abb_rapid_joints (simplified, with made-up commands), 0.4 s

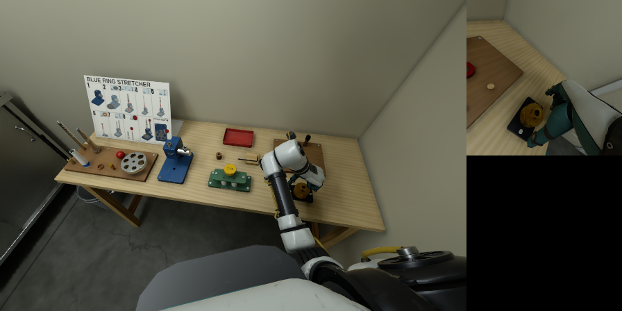R joints 8 4 94 -34 -109 95, 368 -363 893, 0 0 -100, -27 -96 0, 68, tips 15 -11 123, 15 100 125, 6 43 74, -10 40 66, -21 39 60. Torso joints 448. Base. Camera 64 -18 1543, 60 -12 -79, -20 -98 0
MoveAbsJ [8.1,4.3,94.0,-33.6,-108.9,95.5], v10, fine, tool0;
g_MoveTo 67.6;
Set_thumb [15.1,-10.7,123.4];
Set_index [15.3,100.5,125.4];
Set_middle [6.0,43.5,74.5];
Set_ring [-9.6,40.2,65.8];
Set_little [-21.0,38.7,59.9];
Set_torso [447.8];
Set_base [0.0,0.0,0.0];

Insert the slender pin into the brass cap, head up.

MoveAbsJ [10.5,5.9,95.2,-31.9,-105.4,95.1], v150, fine, tool0;
g_MoveTo 35.7;
Set_thumb [15.3,13.5,124.3];
Set_index [15.3,79.7,125.1];
Set_middle [6.1,43.4,74.5];
Set_ring [-9.7,40.2,65.3];
Set_little [-20.8,38.6,59.9];
Set_base [0.0,-0.1,0.0];
